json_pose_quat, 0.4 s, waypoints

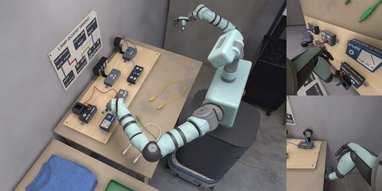R 470 -401 1083, 23 52 -82, 91 -41 0, 24, tips 13 14 90, 13 65 92, 5 36 62. L 605 329 991, 67 34 -66, -12 93 36, 24, tips 13 -14 90, 14 -65 91, 5 -36 63. Base. Camera 93 855 2120, 26 -51 -82, -89 -45 0
{"right": {"position": [0.470, -0.401, 1.083], "rotation": [0.162, -0.801, -0.520, -0.248], "gripper": 0.024, "thumb": [0.013, 0.014, 0.090], "index": [0.013, 0.065, 0.092], "middle": [0.005, 0.036, 0.062]}, "left": {"position": [0.605, 0.329, 0.991], "rotation": [0.367, 0.012, 0.911, 0.190], "gripper": 0.024, "thumb": [0.013, -0.014, 0.090], "index": [0.014, -0.065, 0.091], "middle": [0.005, -0.036, 0.063]}, "base": [0.000, 0.000, 0.000]}

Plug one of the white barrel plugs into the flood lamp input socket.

{"right": {"position": [0.470, -0.401, 1.082], "thumb": [0.013, 0.014, 0.091], "index": [0.013, 0.065, 0.091], "middle": [0.005, 0.037, 0.061]}, "left": {"position": [0.538, 0.342, 0.998], "rotation": [0.248, 0.197, 0.920, 0.233], "index": [0.014, -0.064, 0.091], "middle": [0.005, -0.036, 0.062]}}
